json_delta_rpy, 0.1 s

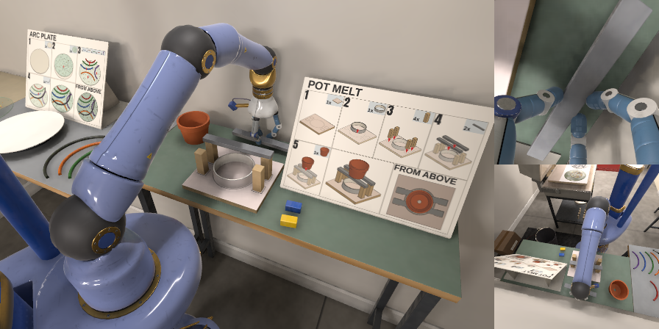R 558 292 34, 0 0 -100, 87 50 0, 25, tips 0 -24 146, 15 12 144, -15 12 144. Base. Camera 131 -397 606, 36 67 -65, 87 -49 -3

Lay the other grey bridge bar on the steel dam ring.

{"arm": {"position": {"x": -7.3, "y": -4.6, "z": 17.5}, "rotation": {"roll": 0.0, "pitch": -0.1, "yaw": 0.5}, "grip": 0.07}}
